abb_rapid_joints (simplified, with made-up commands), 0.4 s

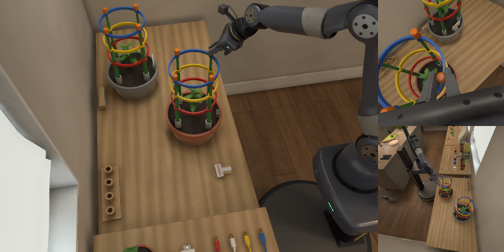R joints 56 34 80 30 34 134, 444 -463 397, 54 -31 -78, -50 -87 0, 17. Torso joints 582. Base. Camera 667 379 1213, -9 -55 -83, -98 18 -1
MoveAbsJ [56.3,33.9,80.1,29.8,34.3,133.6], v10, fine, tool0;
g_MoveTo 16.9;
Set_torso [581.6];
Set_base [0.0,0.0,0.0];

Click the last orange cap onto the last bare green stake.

MoveAbsJ [56.2,34.8,80.1,29.5,33.9,133.7], v10, fine, tool0;
g_MoveTo 0.0;
Set_base [0.0,-0.2,0.0];
